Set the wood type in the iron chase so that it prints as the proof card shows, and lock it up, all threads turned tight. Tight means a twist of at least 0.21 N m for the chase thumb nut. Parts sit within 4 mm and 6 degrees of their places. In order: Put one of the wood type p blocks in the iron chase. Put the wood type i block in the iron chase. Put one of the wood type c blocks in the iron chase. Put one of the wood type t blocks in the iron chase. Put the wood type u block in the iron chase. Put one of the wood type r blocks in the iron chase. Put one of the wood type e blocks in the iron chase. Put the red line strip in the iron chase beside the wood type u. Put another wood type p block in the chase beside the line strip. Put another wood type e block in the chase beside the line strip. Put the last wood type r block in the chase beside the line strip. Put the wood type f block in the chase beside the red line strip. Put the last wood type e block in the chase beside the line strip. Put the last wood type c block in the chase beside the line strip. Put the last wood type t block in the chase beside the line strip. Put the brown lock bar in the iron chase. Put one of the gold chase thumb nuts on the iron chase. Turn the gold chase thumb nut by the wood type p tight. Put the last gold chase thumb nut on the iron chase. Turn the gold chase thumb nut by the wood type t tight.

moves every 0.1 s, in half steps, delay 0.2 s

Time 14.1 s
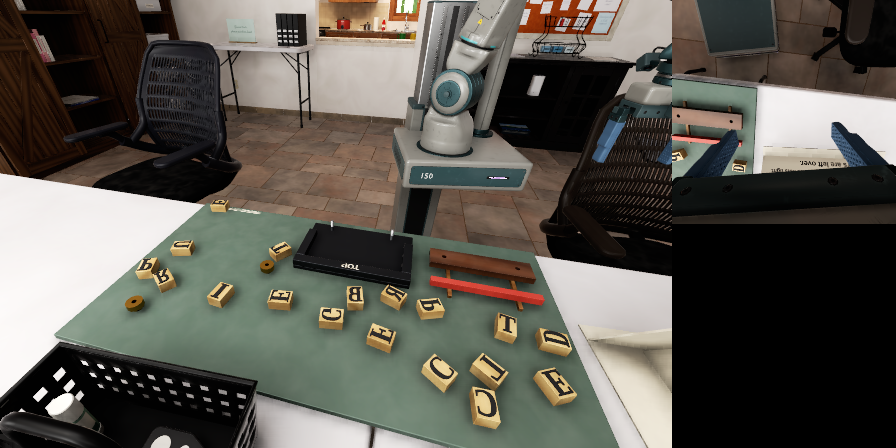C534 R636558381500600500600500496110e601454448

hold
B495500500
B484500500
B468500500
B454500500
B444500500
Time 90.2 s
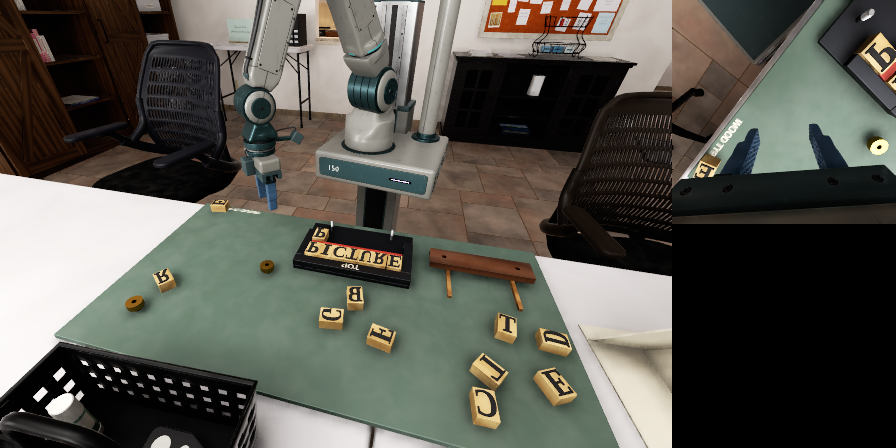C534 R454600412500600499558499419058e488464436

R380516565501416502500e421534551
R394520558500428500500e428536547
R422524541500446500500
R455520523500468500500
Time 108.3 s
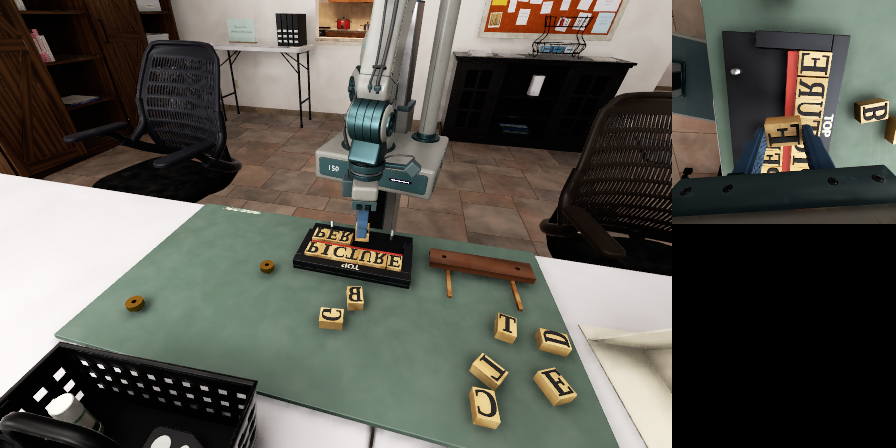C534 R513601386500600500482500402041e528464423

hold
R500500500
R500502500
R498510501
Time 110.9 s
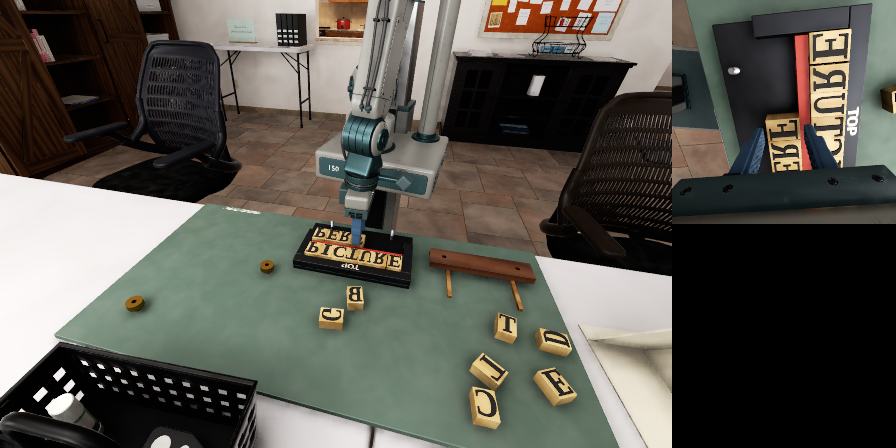C534 R514605386501600500477500403047e530466420

R584494399501484502500
R584496396500484500500
R584496396500484500500
R584500396500484500500
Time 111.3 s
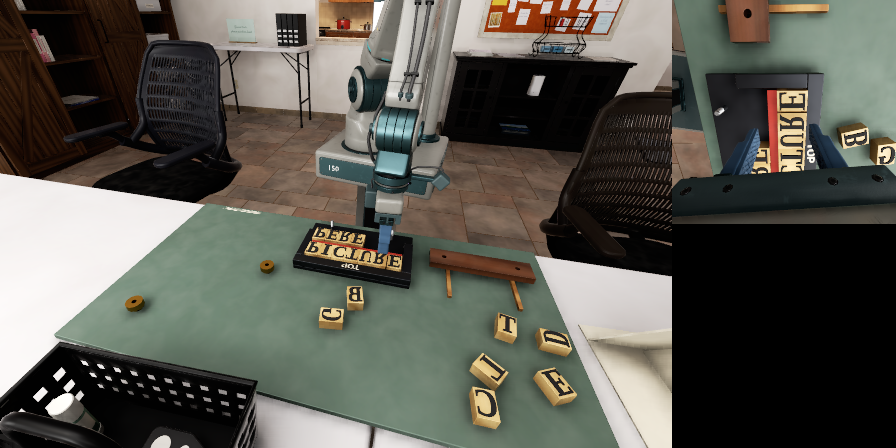C534 R526601371500600500485500401058e539469418

R587502397500484500500
R585504398499484498500
R584506396497484499500
R585508398497484499500
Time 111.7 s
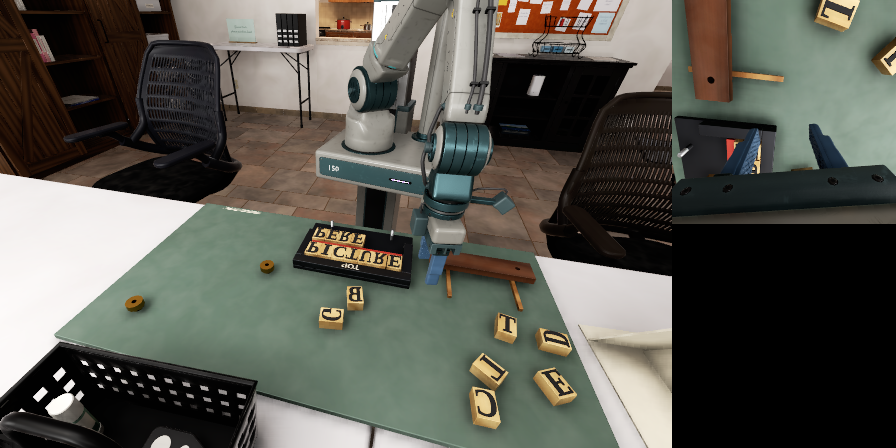C534 R547600347500600501498501400058e550481408

R587510397499484498500
R582512397499486498500
R579514400500486500500
R578516405498486501500
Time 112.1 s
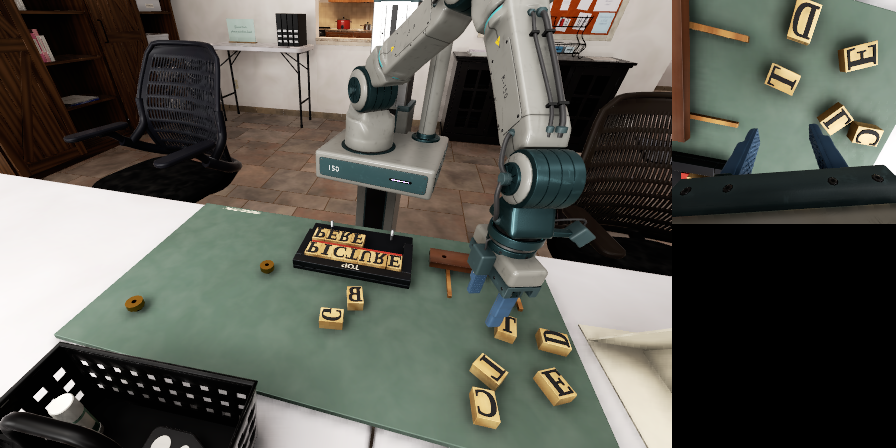C534 R564602326500600501509501400058e557498398

R563518423497488499500
R545522442499490498500
R522516468
R508508487
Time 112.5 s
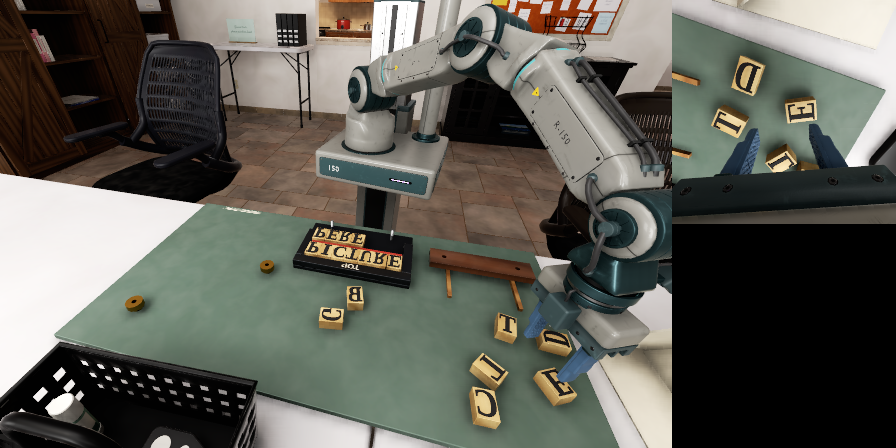C534 R579606309500600501518501402058e560520389

hold
hold
R497520499499498498500
R498536501
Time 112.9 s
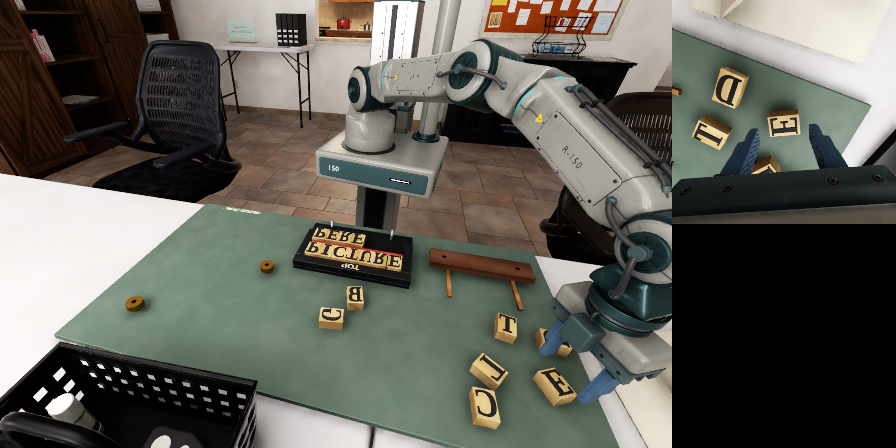C534 R581607306500600501519501402058e559524388

R498538501500498500500
R500524500
R499512498
R499504498498500501460
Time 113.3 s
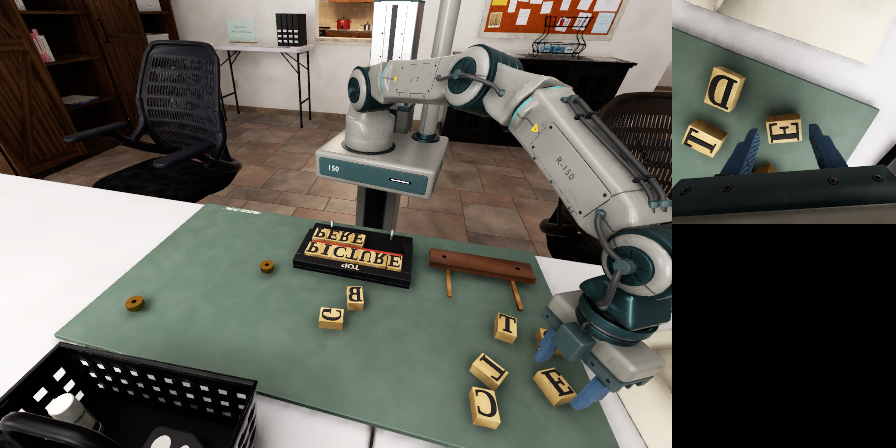C534 R581613306501600501521500402058e559527387

R498500501498500501460
R499500503500500500460
R500500500500500500490
R499498498500500500490
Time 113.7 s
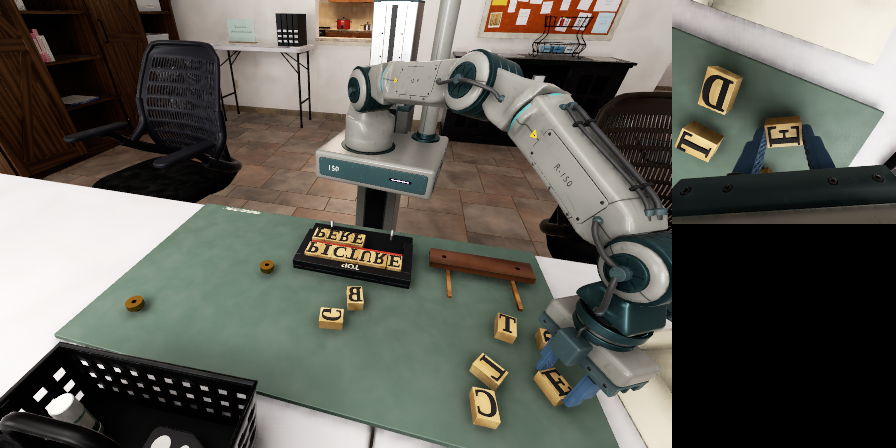C534 R580614306500600500521500402041e560527387

R500488500500500500490
R497472502
R489440515500502500500
R475420534500506500500
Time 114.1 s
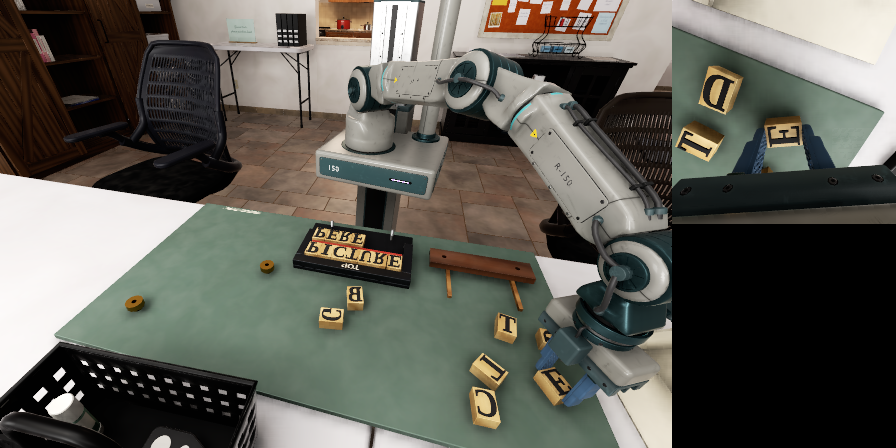C534 R580614306500600500521500402041e559527387

R453432566500510500500
R434466591500514500500
R425486602500516500500e489388558
R425490602503516501500e485406556
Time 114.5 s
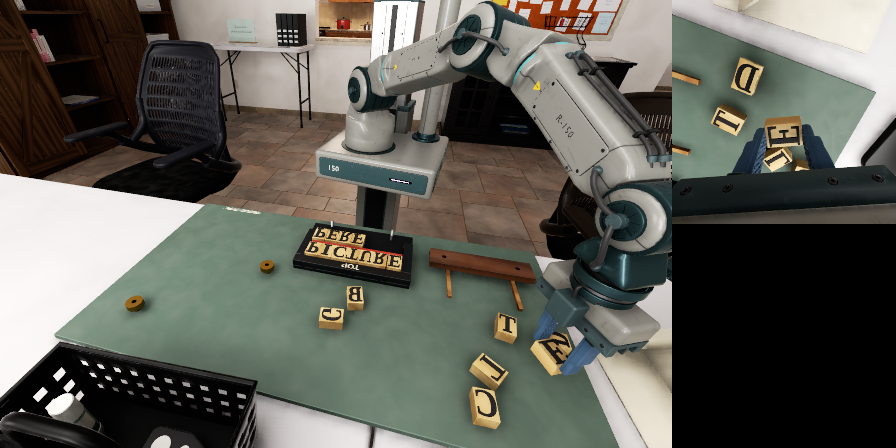C534 R574600316500600500516500401041e558501396

R425492602503516501500e479420551
R424494601503516501500
R424496601500516500500
R424498601500518500500
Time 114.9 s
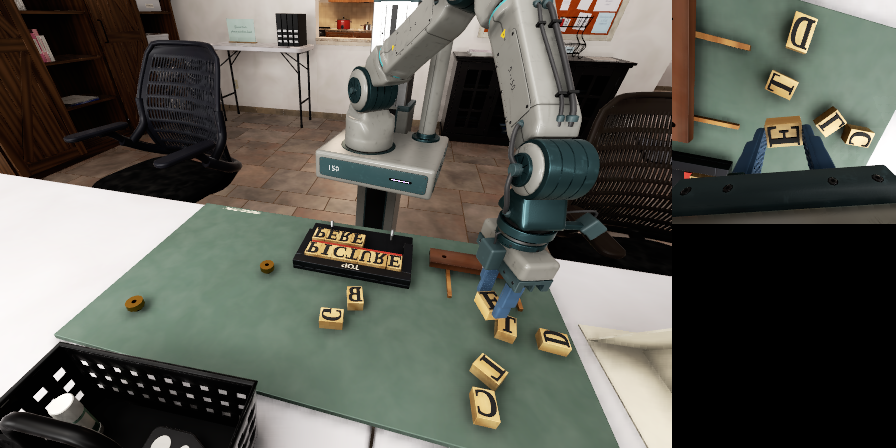C534 R558598336500600500505500400041e554484407

R425500602503518501500
R425502602503516501500
R424506601501516502500
R424508601500516500500
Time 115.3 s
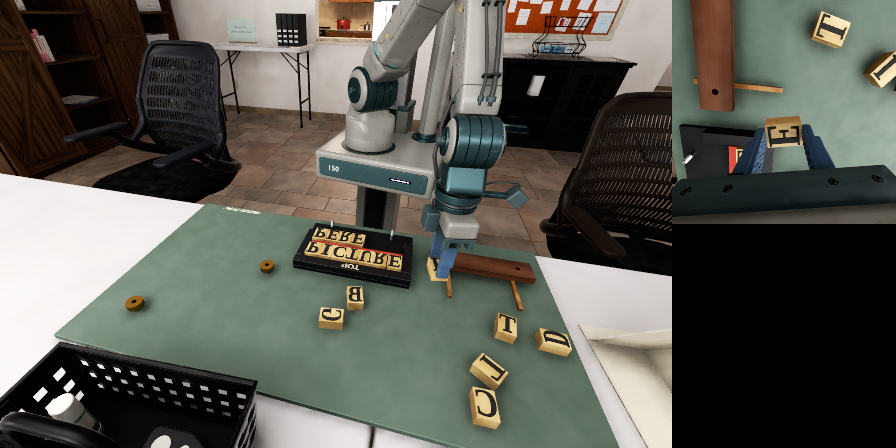C534 R544598354501600499494500400041e548475414

R426508601502516499500
R429510597502516499500
R444516577501512502500
R462518550501508502500
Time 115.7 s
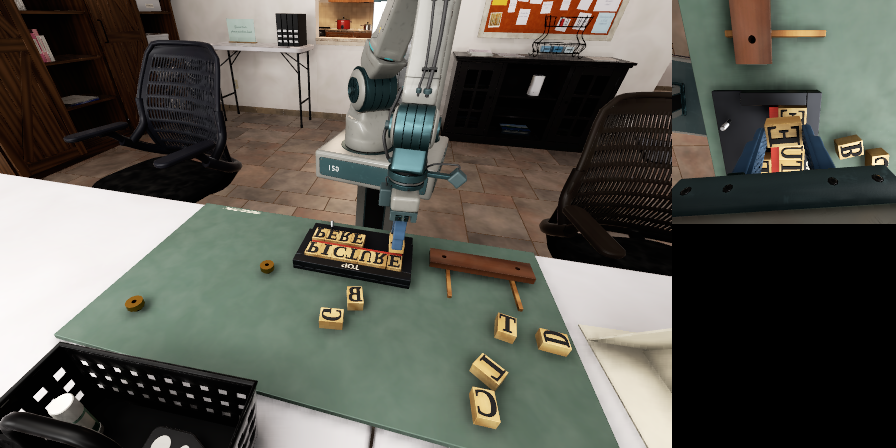C534 R527600377501600500482500402041e537465423

R483514524
hold
R498500501
hold
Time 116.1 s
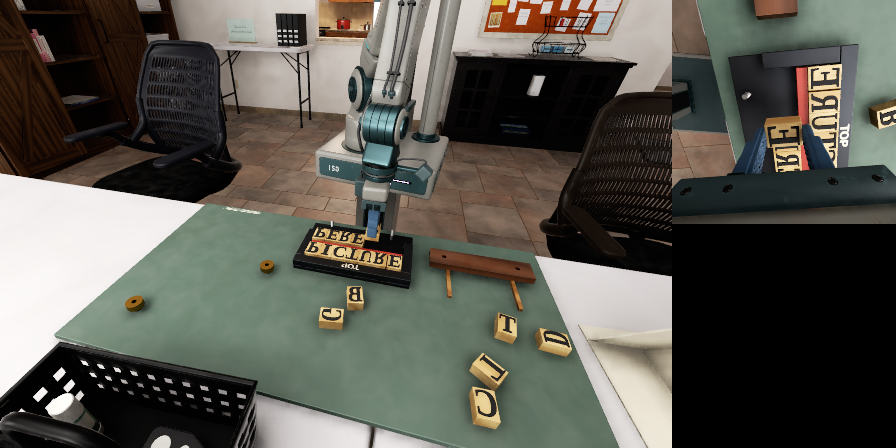C534 R520603387500600500477500403041e534465423

R500502500
R500510500
R498522501
R498530501
R500534500
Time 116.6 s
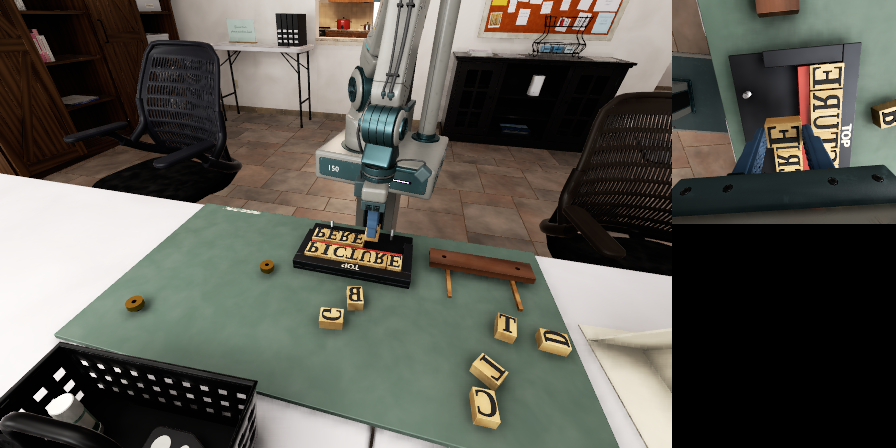C534 R520603387500600500477500403041e534465422

R499530498
R495524496
R496514498
R497508499
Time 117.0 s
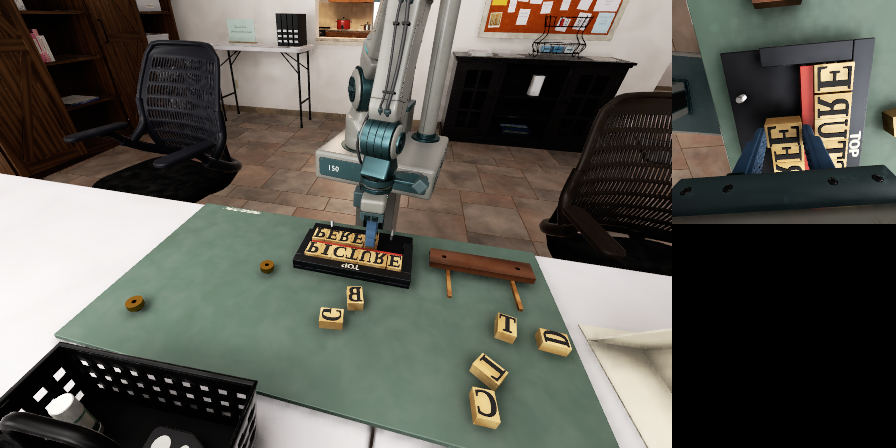C534 R520610386500600500477500403041e531470415

hold
hold
R500502500500500500510
R500500500500500500505
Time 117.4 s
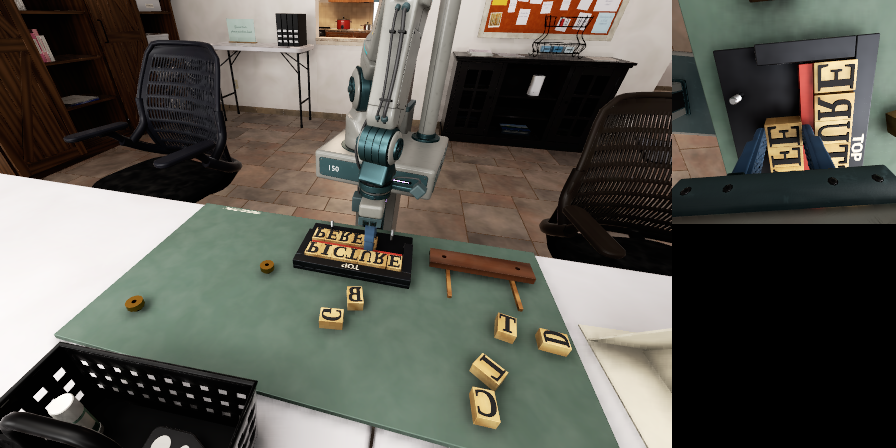C534 R519612386500600500477500403041e530470414

hold
hold
R500498500
R500488500
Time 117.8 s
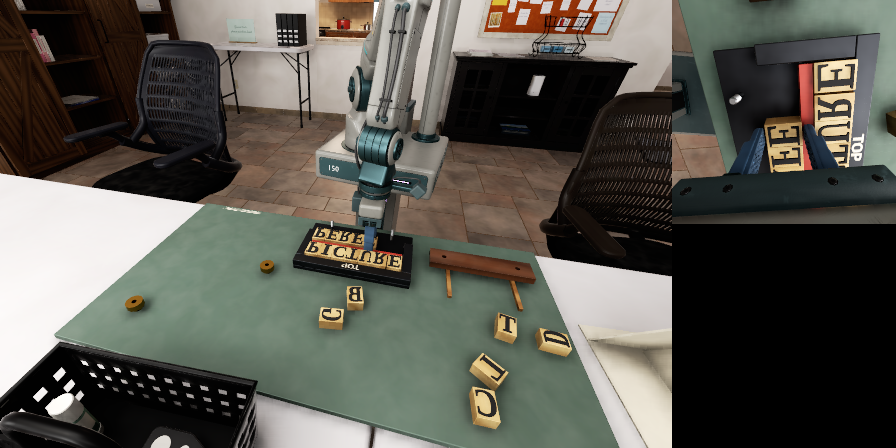C534 R519612386500600500477500403046e531470414

R501472497
R506452481
R517444457500500500512
R529458422
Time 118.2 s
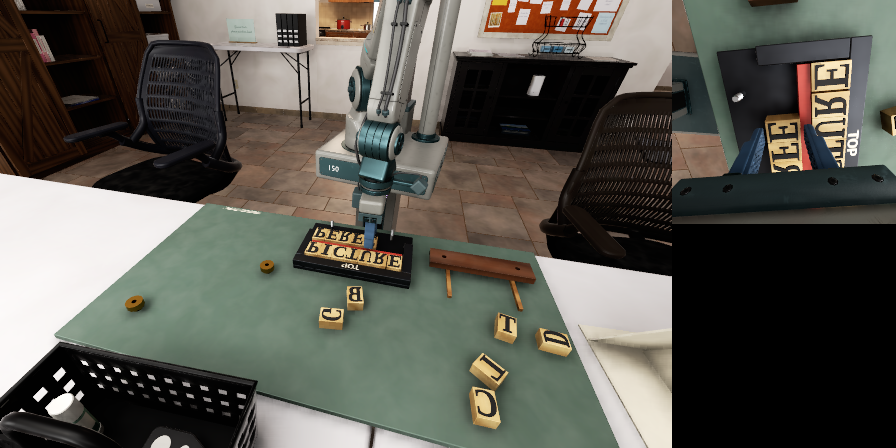C534 R519608386500600500477500403046e531469416

R537480392
R543494376
R547496373500498500500
R545498375
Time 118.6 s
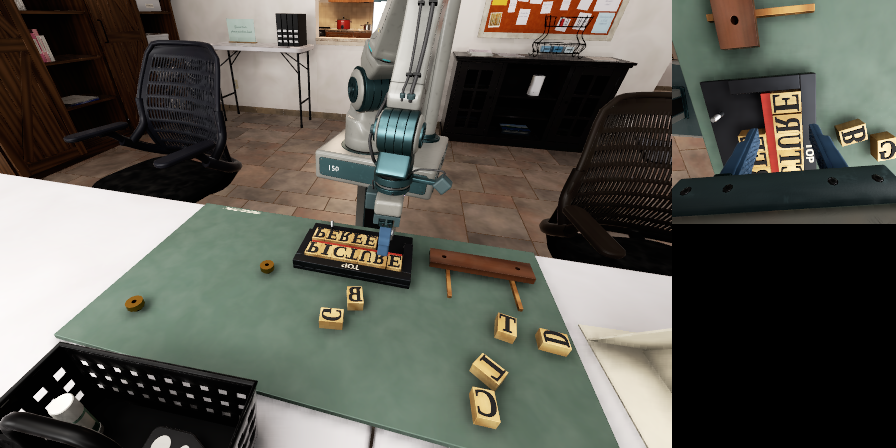C534 R527601365500600501476501403058e541471415

R545502375
R544506373
R545506375497498499500
R545508375
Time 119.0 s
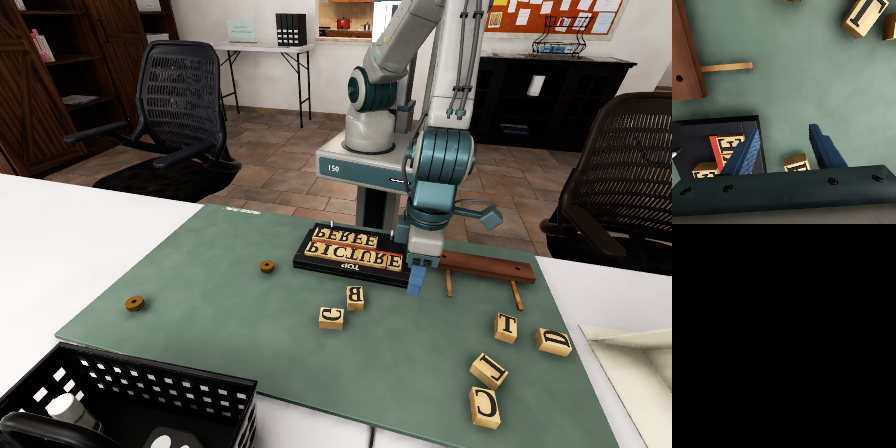C534 R537601339500600501477501403058e547484404

R545512375
R542516377
R541518382
R532520405
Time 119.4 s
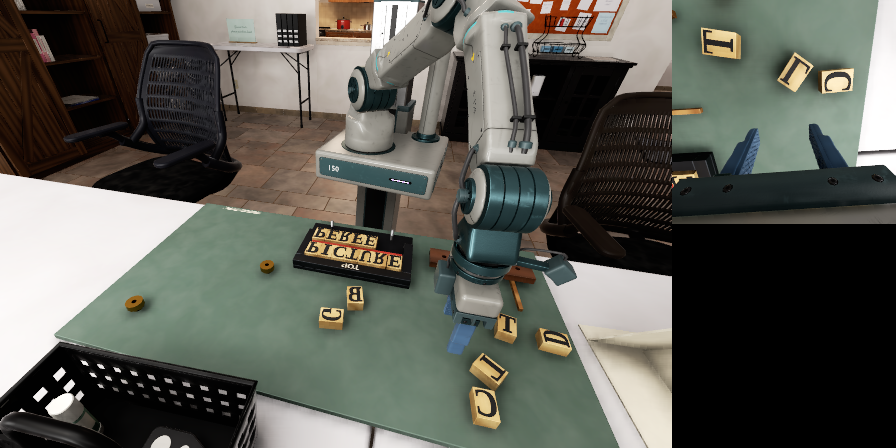C534 R546603314500600501478501402058e549503392

R524524433
R511518463497498499500
R504508485
hold
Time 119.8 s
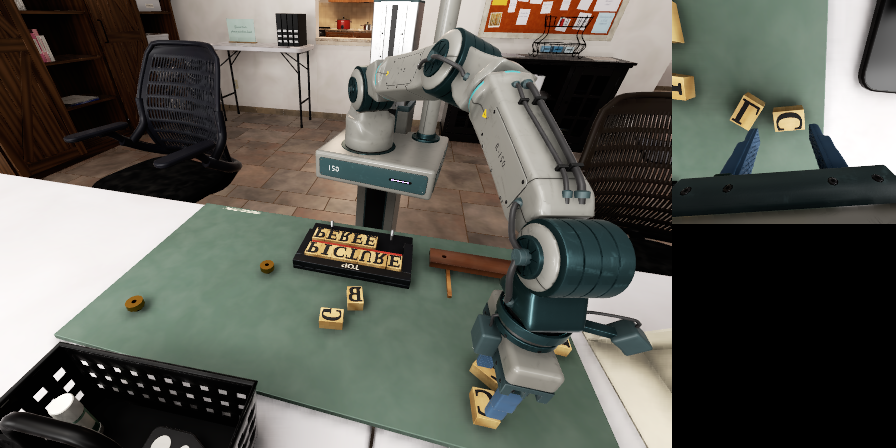C534 R551607299500600500478500402058e547523384

hold
hold
hold
R499512498500500500495
R499524498
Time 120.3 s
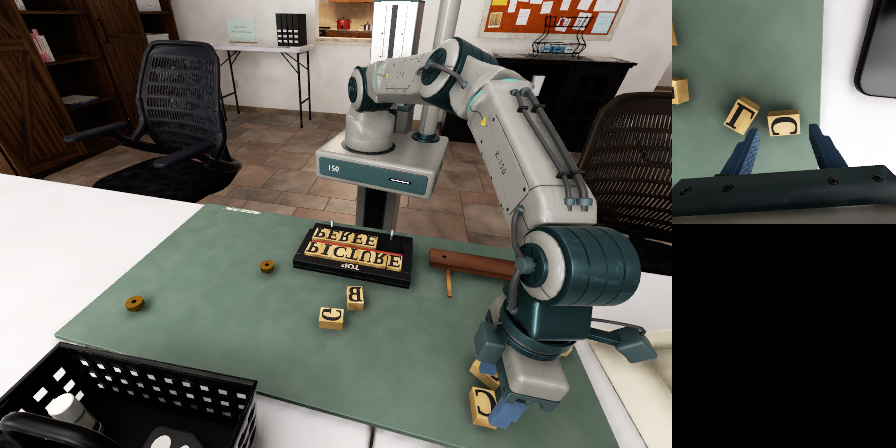C534 R551607299500600500478500402058e547523383

R499528498
R500522500
R500518500
R500516500
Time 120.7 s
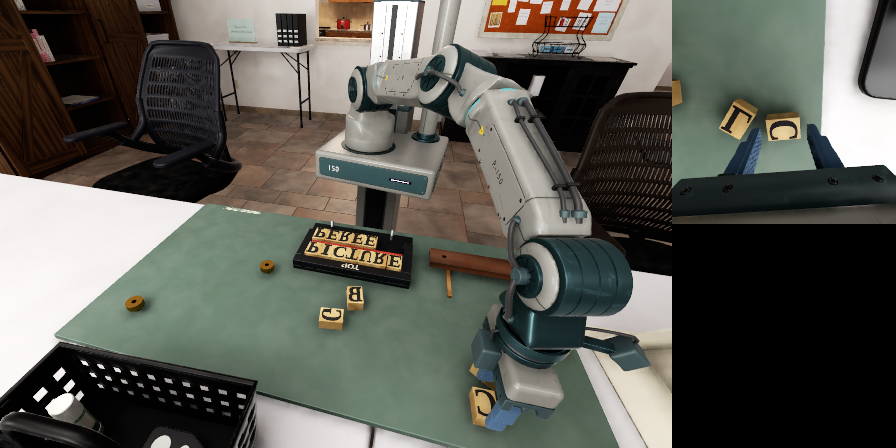C534 R551611299500600500478500402053e547527383

R500510500
R498506501502500499460
R498502501502500499460
R498500501500500500460
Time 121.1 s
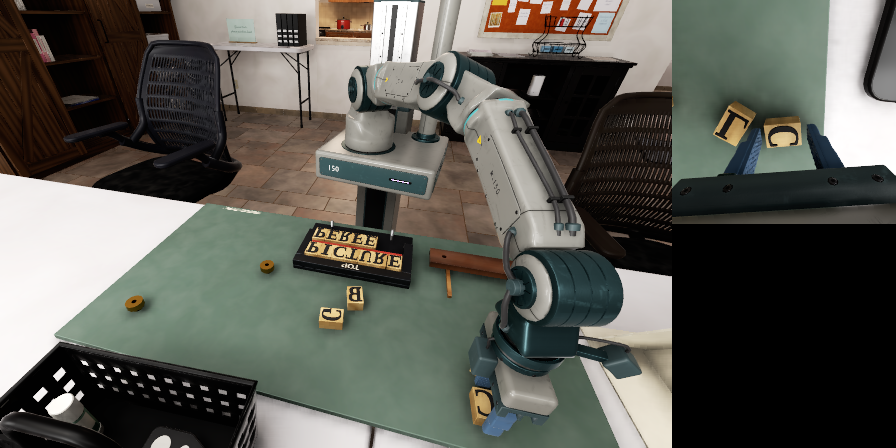C534 R551614298500600500478500402053e547528382

hold
R500498500
R500488500
R500474500
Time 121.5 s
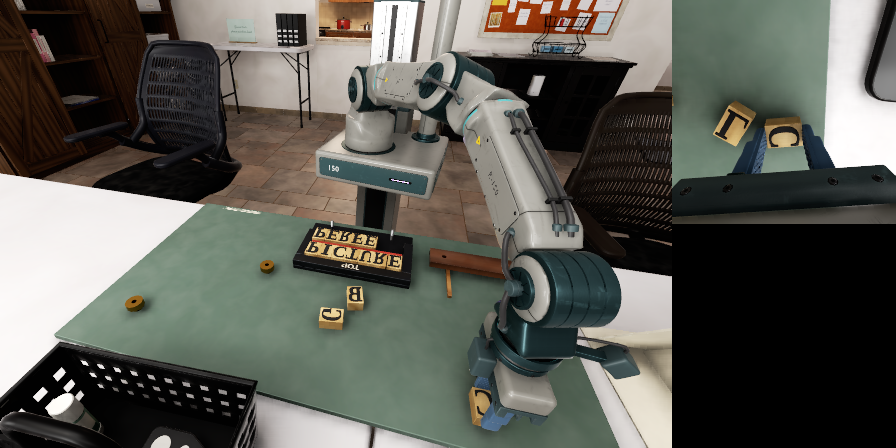C534 R551614299501600500478500402041e546528382

R500450500
R499436503500498500500
R496444515500486500500
R491464533500466500500
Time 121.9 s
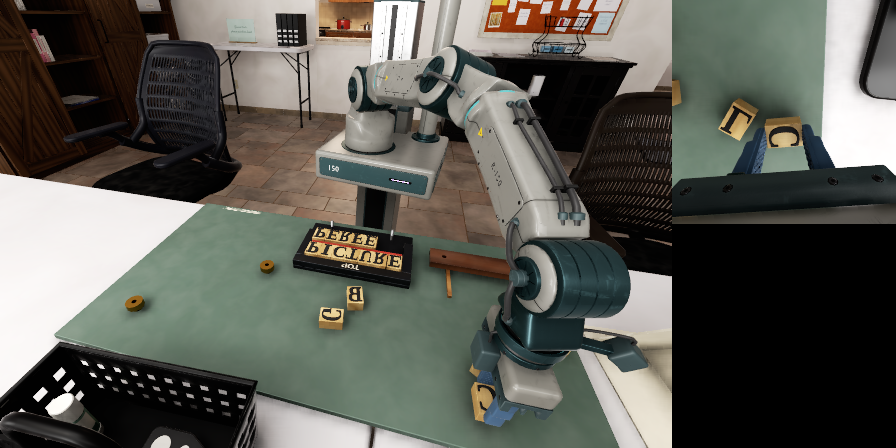C534 R551609299501600500478500402041e546525383

R483480560501438502500
R477484584501416502500
R475486597503404501500
R473488599503400501500
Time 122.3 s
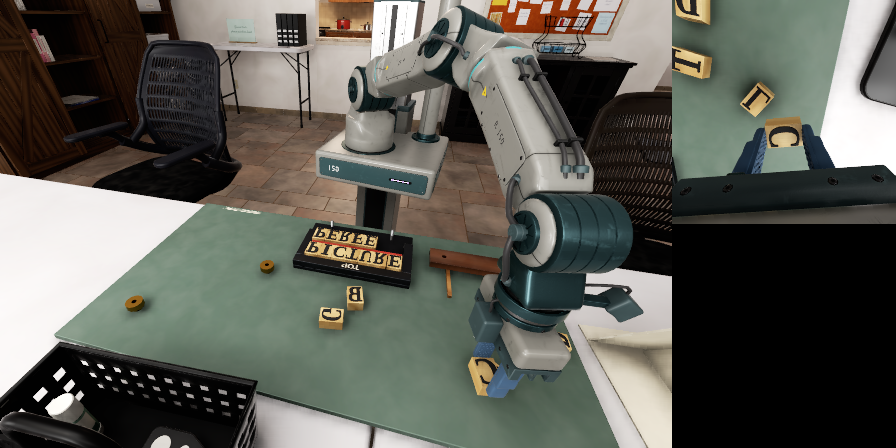C534 R549601307500600500510500401041e547505390

R473492596503400501500
R473494596502400499500
R473496596502400499500
R472496597501400502500
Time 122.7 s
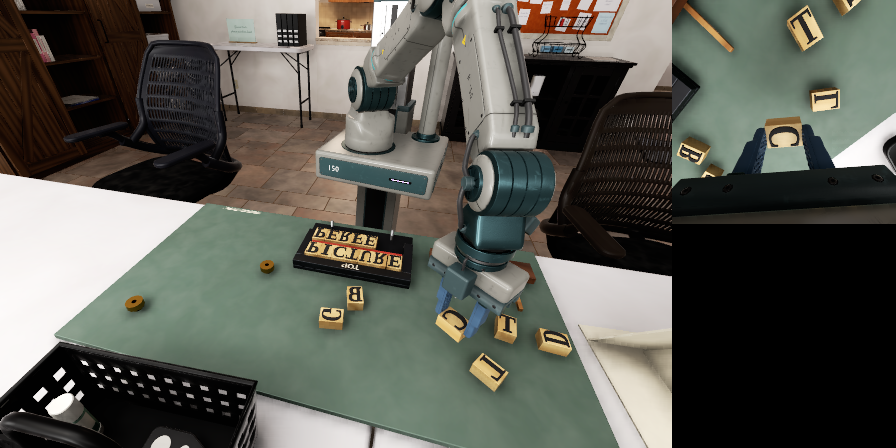C534 R544598327500600500572500431041e540486400

R473498596501402502500
R473500596503402501500
R473502596503402501500
R473502596502400499500
